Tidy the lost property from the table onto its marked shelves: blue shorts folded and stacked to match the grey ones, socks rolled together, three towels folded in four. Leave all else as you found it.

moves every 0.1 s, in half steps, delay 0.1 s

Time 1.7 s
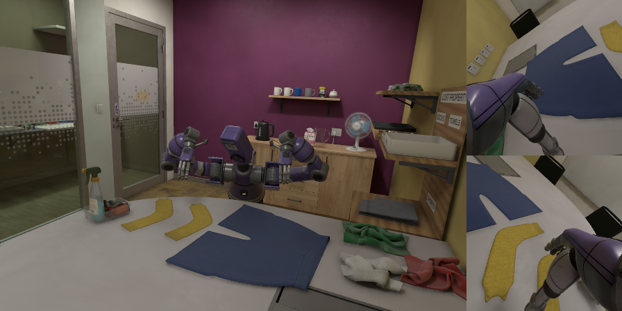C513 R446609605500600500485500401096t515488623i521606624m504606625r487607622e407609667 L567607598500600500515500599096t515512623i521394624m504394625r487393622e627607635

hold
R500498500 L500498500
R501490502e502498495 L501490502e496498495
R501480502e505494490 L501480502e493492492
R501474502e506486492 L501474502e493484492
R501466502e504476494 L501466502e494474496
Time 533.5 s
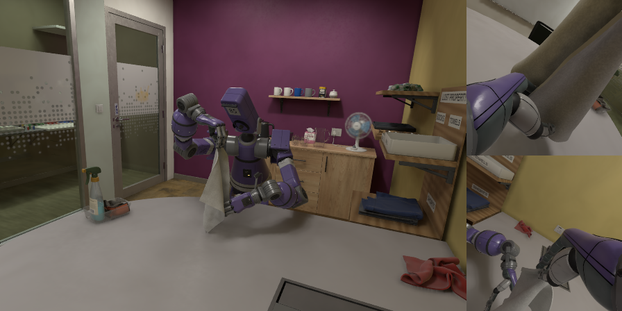C513 R488555535524596490584474453000t514542623i522553626m504554625r487548622e444571593 L494622537429546553556491582027t515474625i521432625m504432625r488432621e585628585

Lt501486496i500508498m500504499
Lt502478493i499513497m500507498r500505500
Lt500501501i500502500m500503500r500501500
Lt500501501i500500501m500501500r500503500
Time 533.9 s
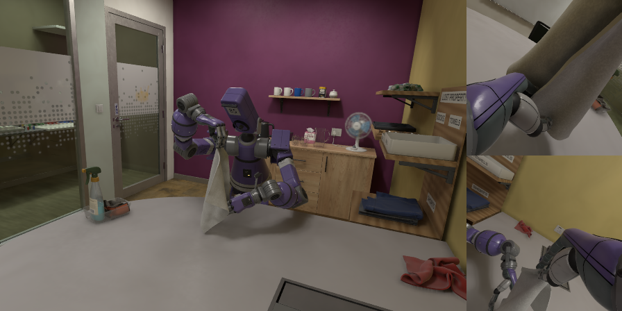C513 R488555535524596490584474453000t514542623i522553626m504554625r487548622e444571593 L494622537429546553556491582007t516460621i521440624m504436624r488437621e585628585

Lt501493497i500506498m500503499r500503500
Lt502480492i499513496m500507498r500504500
Lt502479491i499513495m500507498
Lt502478490i499514495m500507498r500502500
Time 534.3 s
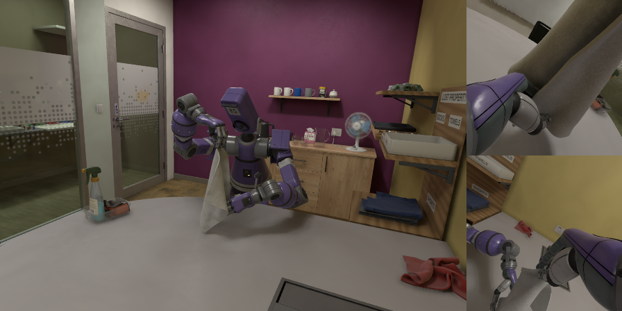C513 R488555535524596490584474453000t514542623i522553626m504554625r487548622e444571593 L494622537429546553556491582002t516458621i521443624m504440623r488441621e585628585

Lt503475487i500517493m500507497r500502500
Lt503474486i500518493m501508497r500503500
Lt504473485i500519492m501508497
Lt504472484i499520491m501509497r500502500
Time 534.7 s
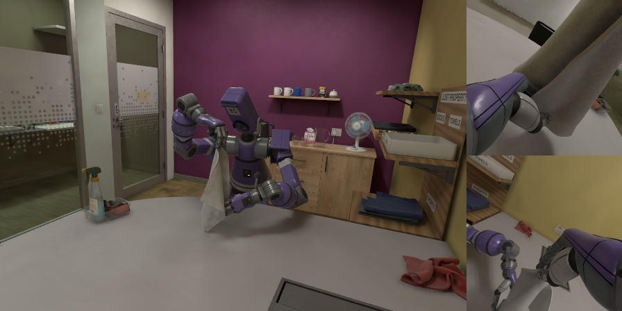C513 R488555535524596490584474453000t514542623i522553626m504554625r487548622e444571593 L494622537429546553556491582000t516456621i521442624m504442623r488443621e585628585

Lt504471484i499521491r500502500
Lt503471483m500510496
Lt503471483i498522490r500502500
Lt504471483m500510496
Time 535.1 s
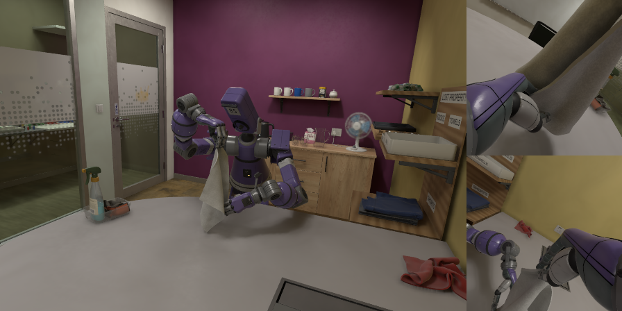C513 R488555535524596490584474453000t514542623i522553626m504554625r487548622e444571593 L494622537429546553556491582000t516455621i519442625m505444624r488446621e585628585

R500500500
hold
Lt504470483i500523490r500501500
hold
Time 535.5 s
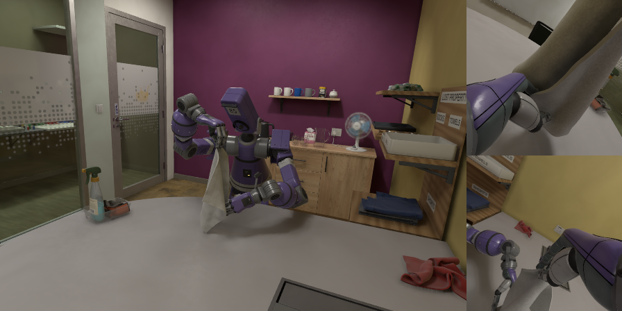C513 R488555535524596490584474453000t514542623i522553626m504554625r487548622e444571593 L494622537429546553556491582000t517455621i520442625m504445624r488447621e585628585

hold
Lt504470482i500524489m501510495r500501500
hold
hold
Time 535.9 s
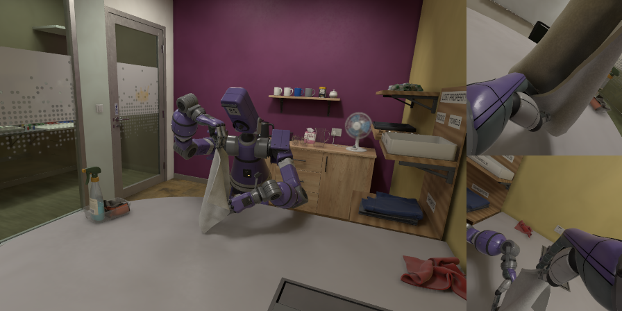C513 R488555535524596490584474453000t514542623i522553626m504554625r487548622e444571593 L494622537429546553556491582000t517455622i520442625m504445625r488448621e585628585

R491500499505508496500 L521486495494500494500t503469482
R482502498508516493500 L542472487488498489500
R478504497510520492500 L552464484486496490500
R478504497512520492500 L552466486486496490500m499511495
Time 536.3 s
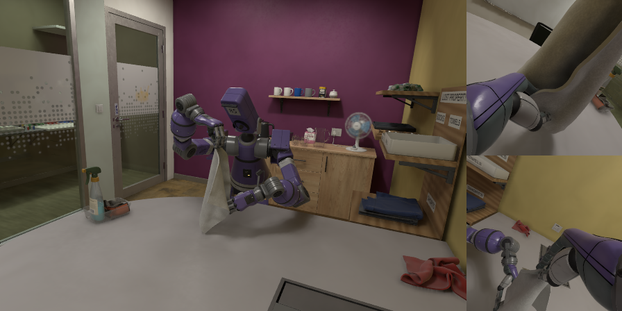C513 R486555535526596492581473448000t514542623i522553626m504554625r487548622e442572594 L498620535431551551555492583000t517455622i521442625m505444625r488449621e588626584

R478502497512520492500 L550468486486498490500r500501500
R478502497510520492500 L552466486485498488500
R478504497510518492500 L550466486487498488500i498525489
R478504497509518490500e477506512 L548464485488496489500
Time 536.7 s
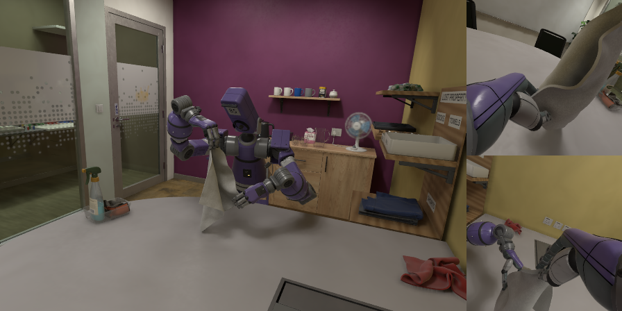C513 R482556535531595495570474434000t514542623i522553626m504554625r487548622e439574595 L509613532434562543553497585000t518455622i521442625m503448624r488449621e595620583

R478508493511520490500e477510514 L541460483487494488500
R480512490511520490500e486516509 L531456480486494484500t503468481r500501500
R479516488509520490500 L527452480486494484500m502508496
R479516488509520488500 L527452480484492484500
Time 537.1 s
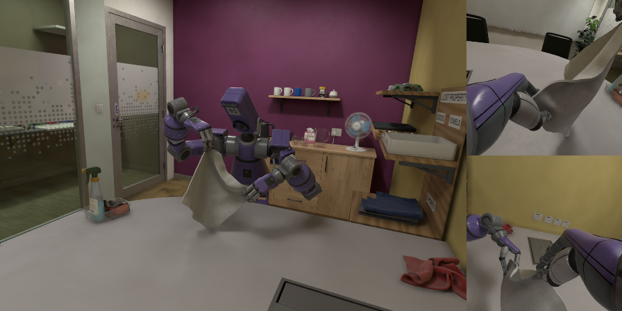C513 R478557533538593498558474423000t514542623i522553626m504554625r487548622e435576598 L518605528439571534549501587000t518455622i522443626m503449624r488450621e600613580

R479514488509520488500 L527450480484492484500i497525488
R479516488511520488500 L527450480486492484500
R481516488511518488500 L525452481486492484500
R481516488509518488500 L524454479486492484500
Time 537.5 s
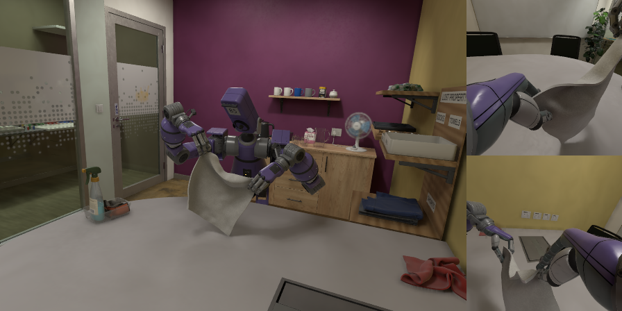C513 R473561531545589498544476413000t514542623i522553626m504554625r487548622e433580599 L524595523446581522545506589000t519455622i523443626m505448624r488451621e601604577

R485520486507520489500 L517456477486492484500
R488522483505522490500 L508458476486492486500
R488524479504522488500 L504460475486494486500
R488524479502520489500 L504462475486494486500
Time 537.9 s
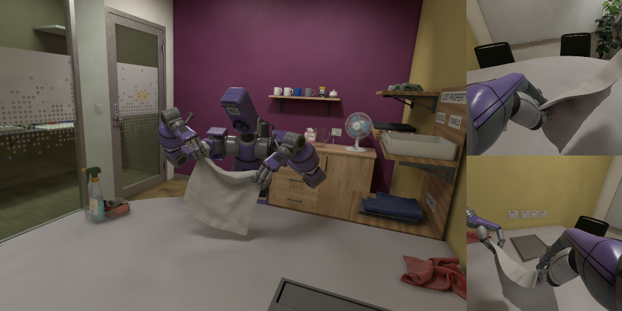C513 R470565528552585496528478407000t514542623i522553625m504554625r487548622e431585601 L528585517455589510540510591000t519455622i523443626m505448624r488451621e600596574

R488524479504520488500 L502462476486492486500
R489524481504520488500 L501460474489492487500
R489524481502520489500 L504462475489494487500
R489524481502520489500 L503464478487494488500
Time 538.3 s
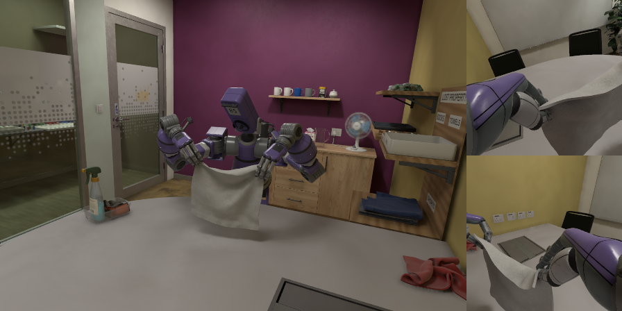C513 R468569523559580489512478403000t514542623i522553625m504554625r487548622e429590603 L529577512464593500537514592000t519455622i523443626m505448624r488451621e596587571

R493514487502512493500 L501478485490494491500
L500492494
R500500500 L500500500500500500500
hold
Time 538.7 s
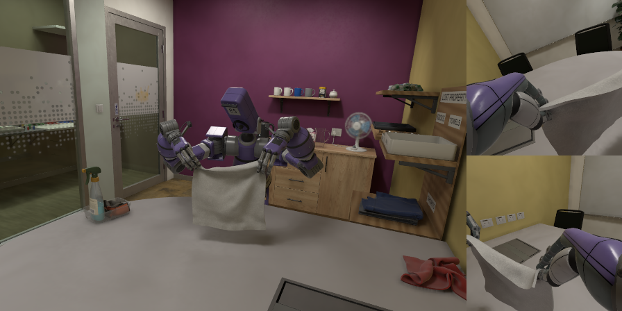C513 R466572520562577485502479402000t513542623i522553625m504554625r487548622e429594604 L530573508470595493535517592000t519455622i523443626m505448624r488451621e594582570

hold
hold
hold
hold
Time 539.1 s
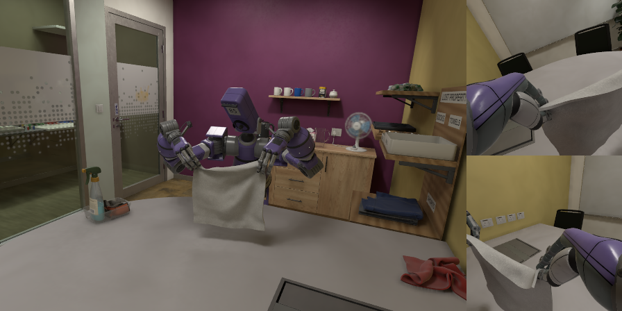C513 R466572520562577485502479402000t513542623i522553625m504554625r487548622e429594604 L530573508470595494535517592000t519455622i523443626m505448624r488451621e594582570

hold
hold
hold
hold
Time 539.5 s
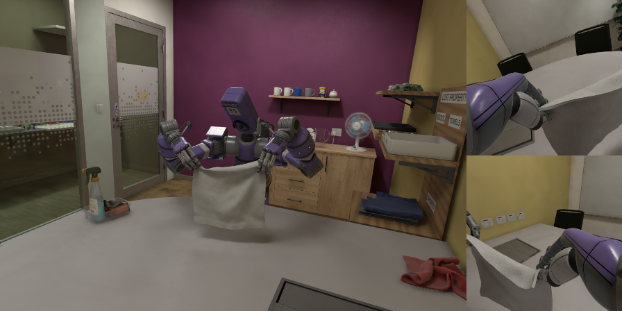C513 R466573520562577485502479402000t513542623i522553625m504554625r487548622e429594604 L530573508470595494535517592000t519455622i523443626m505448624r488451621e594582570

hold
hold
hold
hold
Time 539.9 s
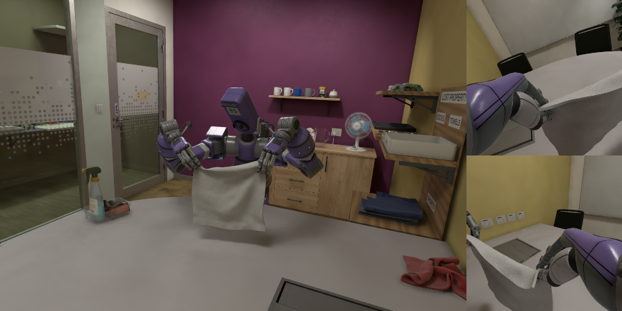C513 R466572520562577485502479402000t513542623i522553625m504554625r487548622e429594604 L530573508470595494535517592000t519455622i523443626m505448624r488451621e594582570

hold
hold
hold
hold
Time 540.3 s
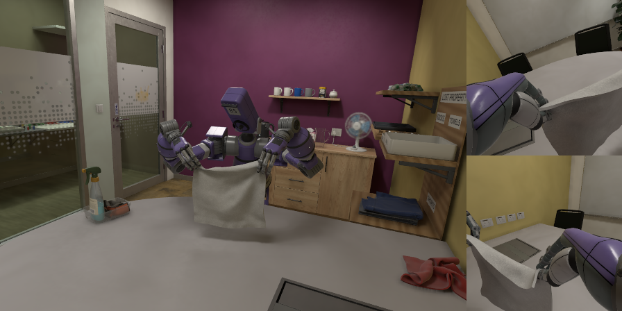C513 R466572520562577485502479402000t513542623i522553625m504554625r487548622e429594604 L530573508470595494535517592000t519455622i523443626m505448624r488451621e594582570

hold
hold
hold
hold
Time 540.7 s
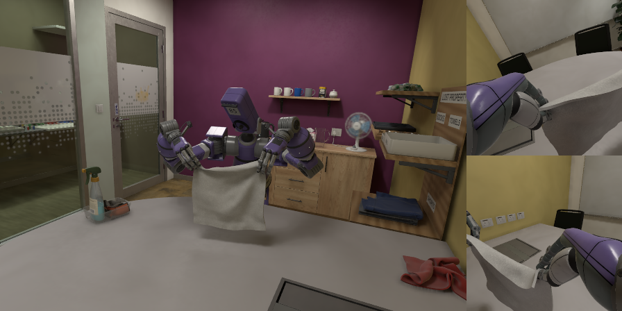C513 R466572520562577485502479402000t513542623i522553625m504554625r487548622e429594604 L530573508470595494535517592000t519455622i523443626m505448624r488451621e594582570

hold
hold
hold
hold
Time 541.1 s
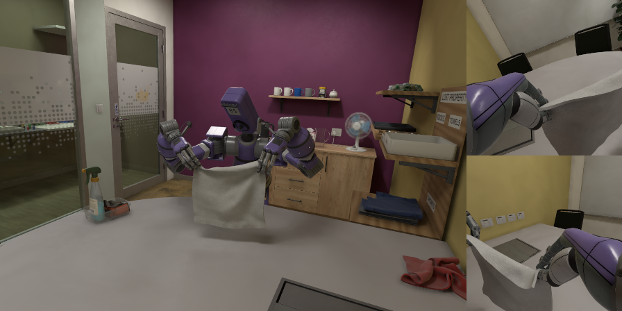C513 R466572520562577485502479402000t513542623i522553625m504554625r487548622e429594604 L530573508470595494535517592000t519455622i523443626m505448624r488451621e594582570

hold
hold
hold
hold
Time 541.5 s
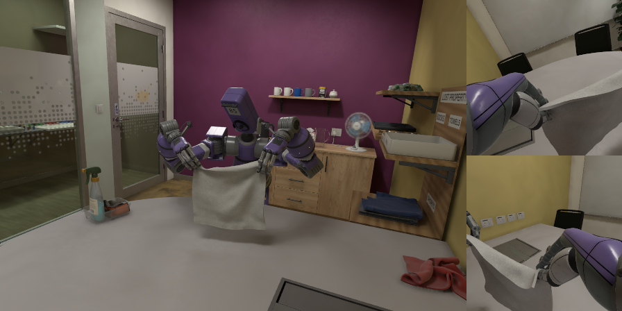C513 R466572520562577485502479402000t513542623i522553625m504554625r487548622e429594604 L530573508470595494535517592000t519455622i523443626m505448624r488451621e594582570

hold
hold
hold
hold
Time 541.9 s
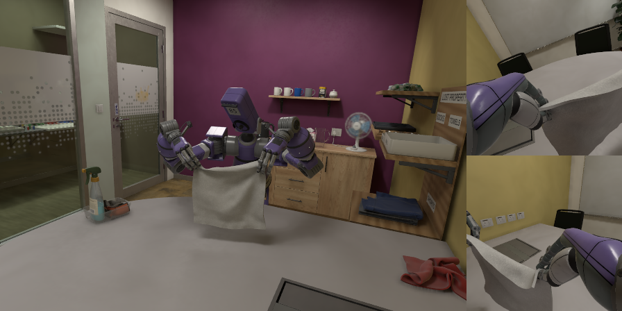C513 R466572520562577485502479402000t513542623i522553625m504554625r487548622e429594604 L530573508470595494535517592000t519455622i523443626m505448624r488451621e594582570

hold
hold
hold
hold
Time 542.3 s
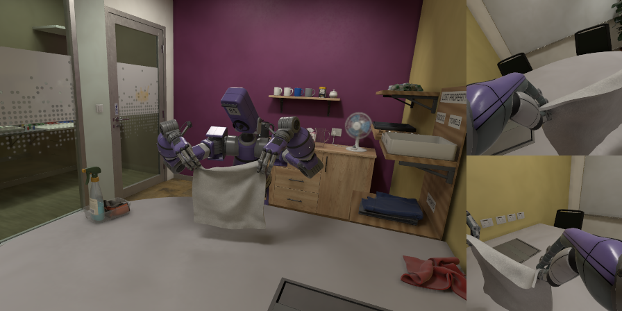C513 R466572520562577485502479402000t513542623i522553625m504554625r487548622e429594604 L530573508470595494535517592000t519455622i523443626m505448624r488451621e594582570

R499514492 L499512492e504500501
R497526484501502502500 L498526484
R497532480 L499532479
R497530480499502504500 L497532480
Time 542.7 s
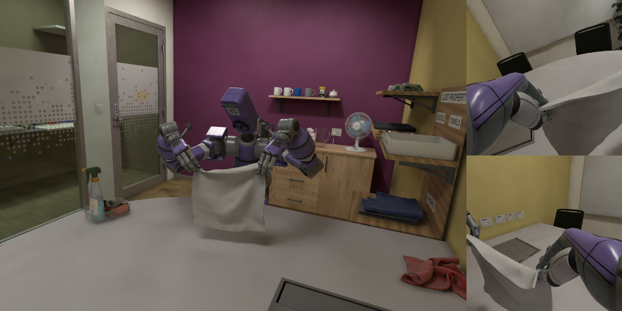C513 R466575519561577485502479402000t513542623i522553625m504554625r487548622e429595604 L530575507470595494535517592000t519455622i523443626m505448624r488451621e594583570

R498530482 L498532482
R497530486 L497530486
R501526508501500502500 L502526506
R504520530 L506520530
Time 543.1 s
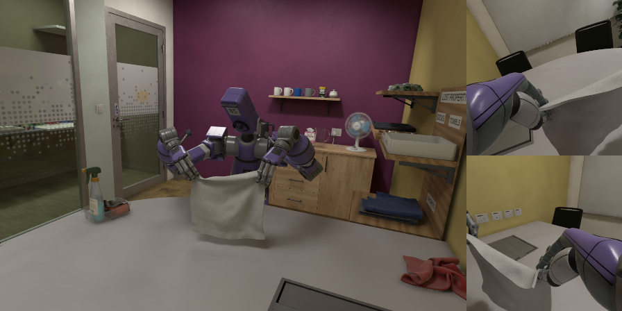C513 R465582515560579484502479402000t513542623i522553625m504554625r487548622e430597603 L529582503470595494535517592000t519455622i523443626m505448624r488451621e594587570

R507516544 L509516543
R507516544 L507516544
R508518542 L508518542
R508518542t504520491i498488494m501493497 L508516542
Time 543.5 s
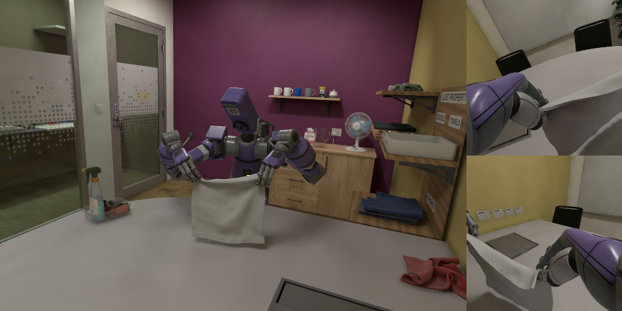C513 R467586523559579484501479402000t513542623i522553625m504554625r487548622e427603609 L531586510470595493535518592000t519455622i523443626m505448624r488451621e600592573

R507516544t503517494i498490496m501495498 L509516543
R507518544e478518535 L507520544
R507526544502500499500 L507528544502500499500
R509534543506498500500i498489495m500494497r500499500 L509534543504500499500
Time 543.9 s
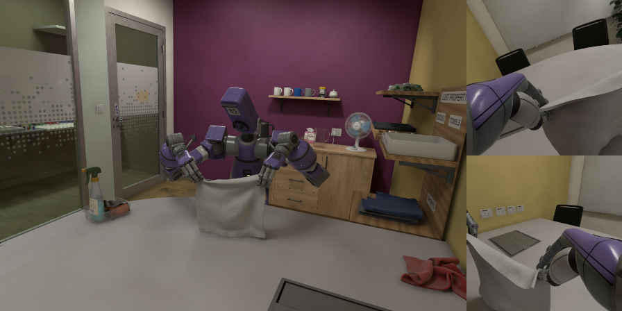C513 R468590532559579484501479402000t513543624i522553626m504554625r487548622e423608616 L532590520470595493535518592000t519455622i523443626m505448624r488451621e606596576

R509540543508498499500t504517493i498488495m500493497 L510538545
R507538544506500500500 L507538544504500499500
R508538546506500500500 L508538546504500499500
R507538544506500500500 L507538544504500499500
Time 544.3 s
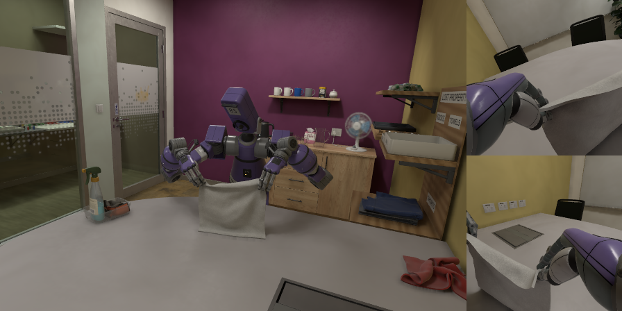C513 R470598541559580487501483401000t513543624i522554626m504554625r487548622e419614624 L534598529470595495535516592000t519455622i523443626m505448624r488451621e612601581

R506538536509498501500 L506538536506502498500
R506540528509498501500 L506538528508502497500
R505540526508500499500 L505538526509500497500e518506515
R505538526508500499500 L505540526509500497500
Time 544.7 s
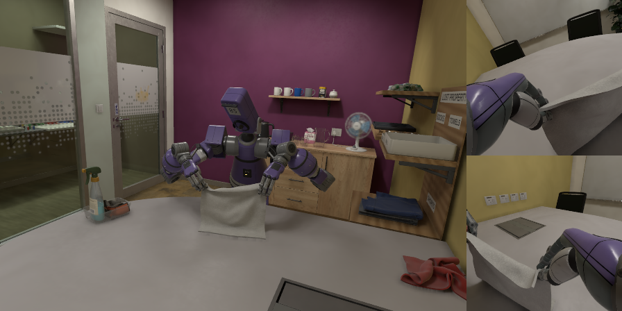C513 R472606550559580491502488401000t513543624i522554626m504554625r487548622e417617631 L536606537472596498536512593000t519455622i523443626m505448624r488451621e616604586

R505536526509498501500 L505538526508500497500
R504536524509498501500 L504536524508500497500
R503522514 L503522514
hold
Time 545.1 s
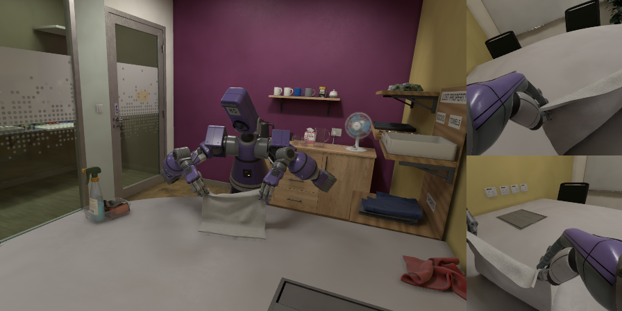C513 R473614555559581497502494400000t513543624i522554626m504554625r487548622e416620637 L537614543474596504535506593000t519455622i523443626m505448624r488451621e620606589

hold
hold
hold
hold
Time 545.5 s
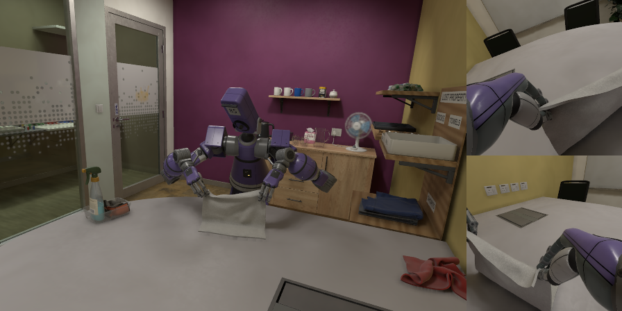C513 R473615556559581497502495400000t513543624i522554626m504554625r487548622e416621637 L537615544474596504536505593000t519455622i523443626m505448624r488451621e620607589

hold
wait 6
R501514504508502504500 L501514504507500495500
R502526506513504508500 L503526509512498492500
R504530505516504509500 L504530511514498491500
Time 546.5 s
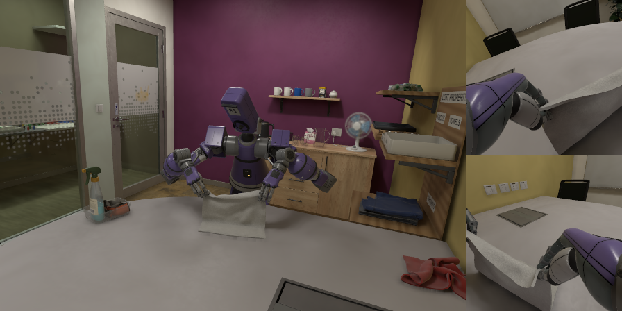C513 R473616556558581499502497400000t513543624i522554626m504554625r487548622e416620637 L537616544475597506536503593000t519455622i523443626m505448624r488451621e620607589

R505530507516502509500 L504530511515500488500
R505530507519502510500 L504532511515500488500
R504530505519502510500 L503530509515498488500
R503526497519502510500 L500528500518498490500
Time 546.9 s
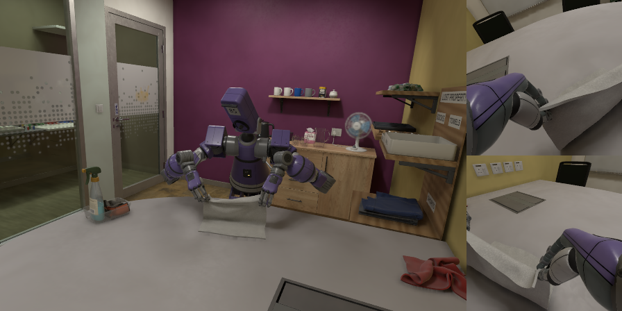C513 R474623558553585508499510400000t513543624i522554626m504554625r487548622e417620634 L538623547483597516535491593000t519455622i523443626m505448624r488451621e618608588

R500526489520502510500 L497526491518498490500
R499526485521502512500 L497526486519496487500
R498526484523502511500 L497526484519496487500
R498524484523502511500 L497526484519498487500
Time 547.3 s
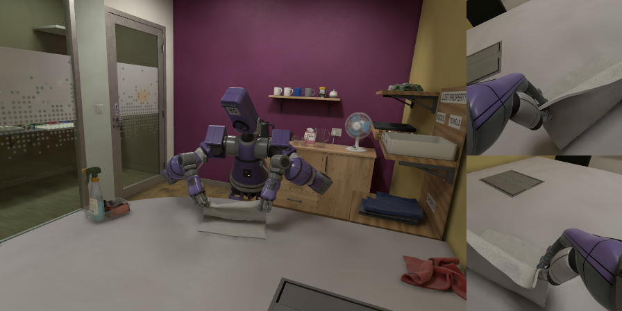C513 R474629557546586520497524403000t513543624i521554626m504554625r487548622e419618628 L538629546490595529531475592000t519454622i523443626m505448624r488451621e613608585

R498524484520502510500 L497526484517498488500
R498524482520500510500 L497526484517496488500
R498524482518500509500 L496524482516496490500
R497524480517500507500 L495524480514498493500
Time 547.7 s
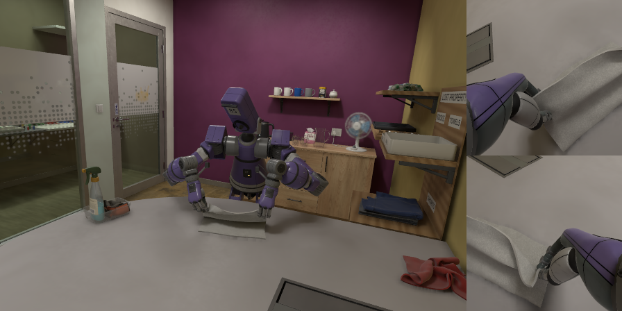C513 R473634554541585534494540408000t513543624i521554626m504554625r487548622e424616620 L538634543498591541526460588000t519454622i523443626m505449624r488451621e606608581

R497522480517500507500t504516493 L495522480514498493500
R498522482517500507500 L495522480514498491500
R498522482515502507500 L497522480514498491500
R498514488508502506500 L498514488
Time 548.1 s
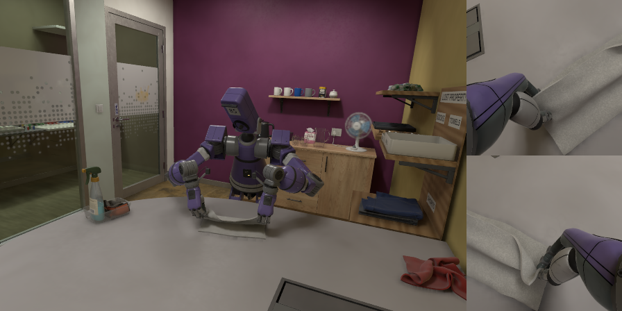C513 R473639550537581545492551415000t513543624i521554626m504554625r487548622e429615613 L537639540503586552522449583000t519454622i523443626m505449624r488451621e599608577

hold
hold
hold
hold
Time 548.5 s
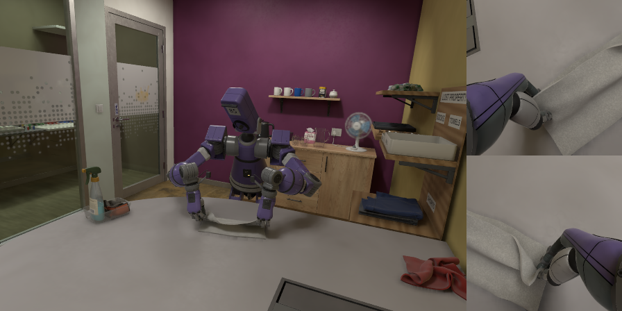C513 R473640549535580548490554417000t513543623i521553626m504554625r487548622e430614611 L537640538505584554520446582000t519454622i523443626m505449624r488451621e597608576

hold
R498506494503500501500 L500506494502500499500
R498512488504498505500 L497514486504500499500
R498516484504498505500 L496516482503498497500
R497516484504500505500 L497516484503498497500
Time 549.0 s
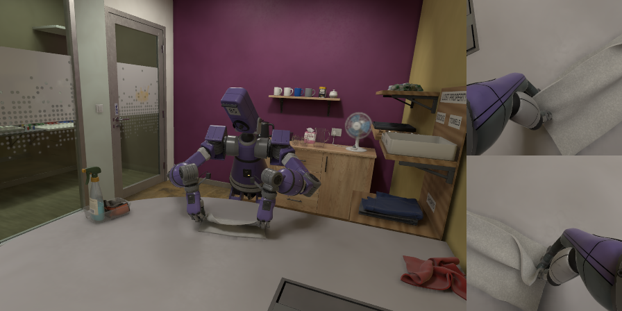C513 R472642547534580549489555417000t513543623i521553626m504554625r487548622e431613610 L536642537505583556520445581000t519454622i523443626m505449624r488451621e595608576

R497516486504500505500 L497516484
R497514486502500506500 L497516484
R499512490498500505500 L498512488496500499500
R500508494492500507500 L500508494491500499500
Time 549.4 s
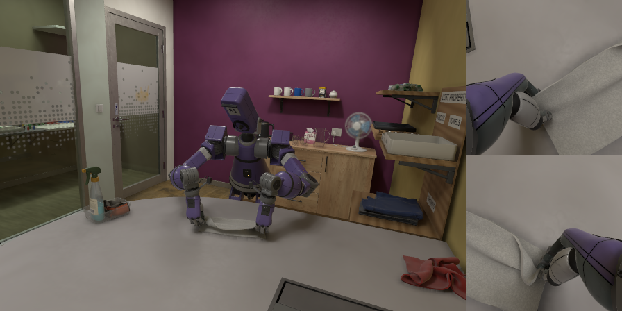C513 R472645544531580551487557419000t513543623i521553626m504554625r487548622e434613607 L536645533506582557519443580000t519454622i523443626m505449624r488451621e592608575

R499508498488500508500 L499508496489502500500
R499506498488502508500 L499508496487502500500
R499504498488502508500t503511496i499492497m501495498r500502500 L499506498485500501500t500477488i497520492m500505497r500498500
R501502497484500508500t502502499i499498499m501499499r500506500 L501502497484498502500t497495498i497509497m499499500r500494500
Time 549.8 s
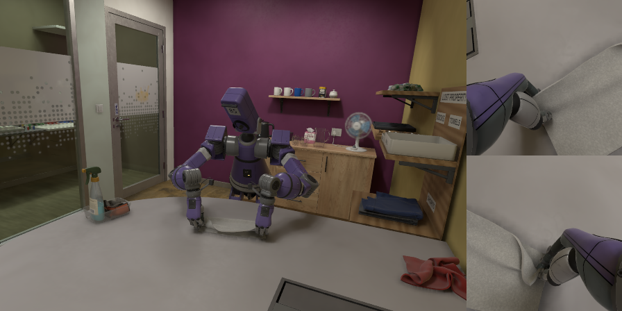C513 R471647543527585545484550415000t513543623i521553626m504554625r487548622e433614609 L535647532506586551519449584000t519454622i523443626m505449624r488451621e593609576

R502502499482500509500t502494501i500504500m500503500r500511501 L501500497482500502500t495508502i497501499m499494501r500492500
R500502500482500509500t502495501i499503500m500502500r500507500 L500500500480500503500t494509502
R499502498484500508500t502492501i500505500m500505500r500507500 L500502500482500504500t496512502i497499499m500492501r500495500
R501502497484500508500i500503500m500502500r500502499 L499502498482498504500t497509501i498499499
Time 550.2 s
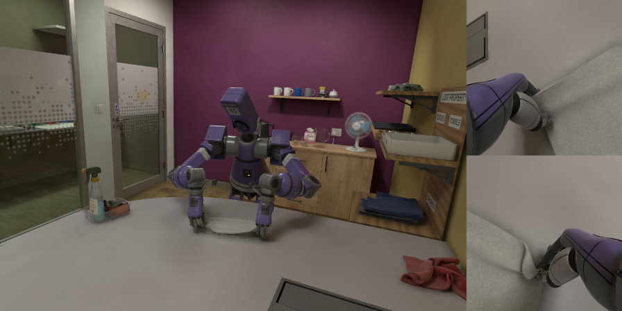C513 R471648542521592534481538410003t515538624i521556626m504557625r487557622e431615612 L535648531505592538520461590002t516460624i522443626m504444625r488443621e597611578

R502502499484500510500t500495500i500504500m500504500r500504500 L499502498482498502500t500505500i499496500m500495500r500496500e520502510
R502502499484500510500t500499500i500501500m500501500r500502500 L499500498482500502500t501501500m500499500
R501500497486500507500t500497500i500504500m500504500r500505500 L499500498484500503500t501502500i501496501m500498500r500496500
R499500498489502504500t500499500i500502500m500502500r500502500 L499500498488500502500i501497500m500498500
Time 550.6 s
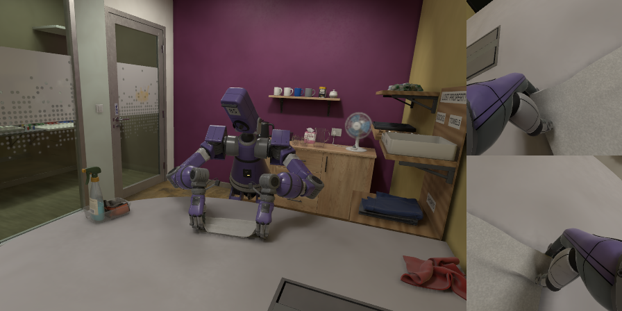C513 R471648541514596523478526406013t515532625i521560626m504560625r487560622e429617614 L535648530502597525520475595014t514468625i520440625m504438625r488439621e602612580

R499500496489502504500t500495500i500505500m500505500r500505500 L499500498489500500500t500504500i501496500m500496500r500496500
R499502496489502506500t500498500i500501500m500502500r500501500 L499500496489498500500t500501500i500498500m500498500r500498500
R499502496489502506500t500494499i500505500m500505500r500505500 L499502496489498500500t500504500i500495500m500496500r500495500
R499502498489502506500t500497499i500502500m500501500r500502500 L499502496489500500500t500502500i500498500m500498500r500498500
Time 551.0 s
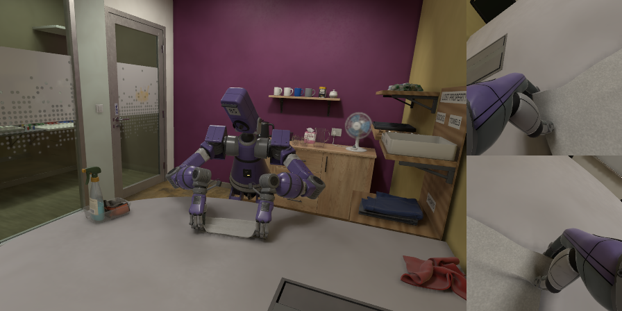C513 R471648540511598515476517404021t515528625i521564626m504565625r487565622e429618616 L535648529501599517520483597020t515471625i521436625m504435625r488435621e603613582

R501500497489500506500t500493499i500506500m500505500r500506500 L499502498487500500500t500505500i500495500m500495500r500495500
R501500496491500505500t500496500i500502500m500502500r500502500 L499500498488500502500t500502500i500499500m500498500r500499500
R499500496491502505500t500493500i500505500m500506500r500505500 L499500496490500501500t501506500i500495500m500495500r500495500
R499502496489502506500m500503500 L501500496489498500500t501502500i500499500m500499500r500499500
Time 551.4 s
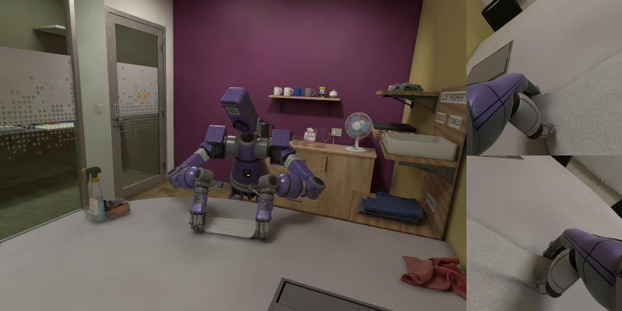C513 R471648539507600507475509403031t515522624i521569626m504569625r487570622e428619617 L535648529501600508520492598028t514475625i521431625m504431625r488431621e605614583

R499502496t500493500i500505500m500505500r500505500 L499500496492498501500t500506500i500494500m500495500r500494500
R499500496494502502500 L499500496494500500500t500502500i500498500m500498500r500498500
R499500496496502501500t500494500i500505500m500505500r500505500 L500500494t500506500i500494500m500494500r500494500
R499500496497502503500 L501500496496500501500t500502500i500499500m500498500r500499500
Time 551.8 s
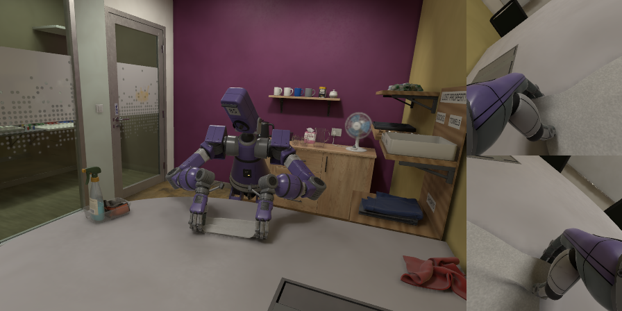C513 R470648538504600502474502404043t515516624i521574626m504574625r487574622e428620618 L534648527500600502519498598038t515479625i521427625m504427625r487426621e606615584

R498500494497502503500t500494500i500505500m500505500r500505500e497494497 L499498496496500501500t500506500i500494500m500494500r500494500
R499500496497502503500 L499498496496500501500t500502500i500499500m500499500r500499500
R499500496497500503500t500495500i500504500m500504500r500504500 L498498494496500501500t500506500i500494500m500494500r500494500
R501498496496500501500m500503500 L501500496496500501500t500502500i500498500m500499500r500499500
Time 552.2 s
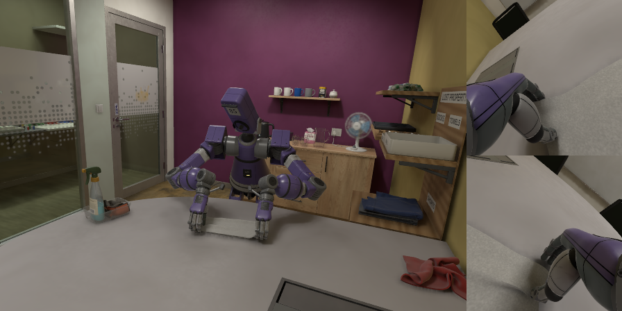C513 R470648537502600499472500404053t515510624i521579626m504579626r487580622e428619617 L534648526500600500519501598047t515484625i521422625m504422625r487422621e606615584

R498498494496502501500t500495500i500504500m500504500r500504500 L501500496496500499500t500506500i500494500m500494500r500494500
R498500494497502503500 L499498496496500499500t500502500i500499500m500499500r500498500
R499500496497502503500t501495500i500505500m500505500r500505500 L498498494496500501500t500506500i500494500m500494500r500494500
R499500496497502503500 L498500494496500501500
